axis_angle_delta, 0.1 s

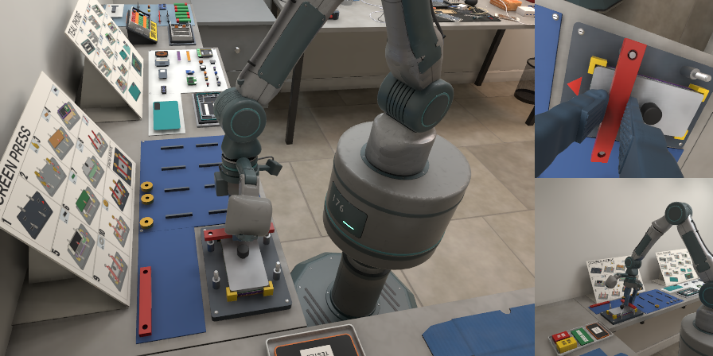R 503 61 61, 5 16 -99, 28 94 17, 18. Base. Camera 754 540 657, -41 -65 -64, -87 49 6

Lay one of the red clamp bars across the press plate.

position: 0.0 0.0 -0.7; rotation: 0.84 -0.55 0.00 0.7; gripper: 1.1
base: 0.0 0.0 0.0
